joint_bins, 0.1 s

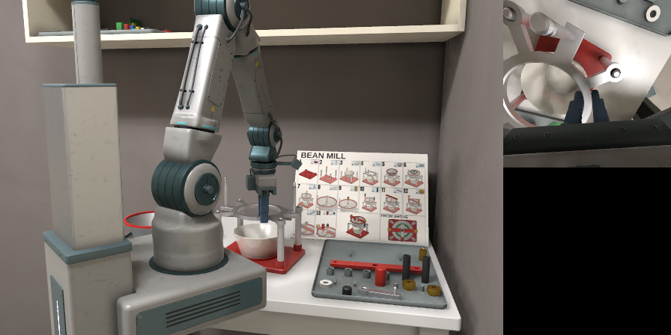R joints -14 12 11 138 -3 29 53, 356 131 141, 0 1 -100, -45 -89 -1, 14. Torso joints 488. Base. Camera -401 -861 495, 58 80 -17, 81 -59 0

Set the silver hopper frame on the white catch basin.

128 129 128 128 128 128 128 60 128 128 128 128
